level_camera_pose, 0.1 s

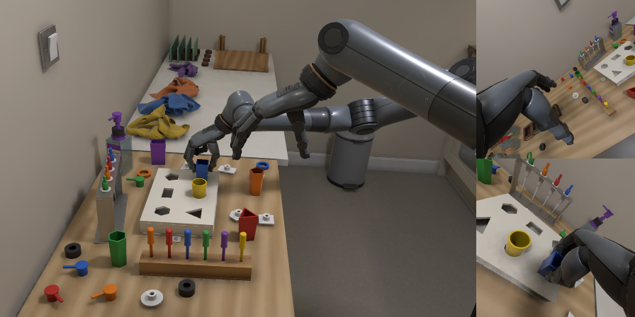R -68 676 1210, -1 100 0, -100 -1 0, 29, tips 17 22 123, 25 68 125, 6 68 125, -14 43 56. L 82 370 742, -1 100 0, 100 1 -8, 96, tips 17 13 122, 29 -106 123, 6 -107 125, -18 -107 121. Base. Camera 764, 3 47 88, 100 -6 0
R483669552499600500400499500029t500500500i500500500m500500500r500500500 L520593436499600500600501492096t500500500i500500500m500500500r500500500 B500500500

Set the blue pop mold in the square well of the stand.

R483672552499600500400499500014t502517496i499492498m500492498
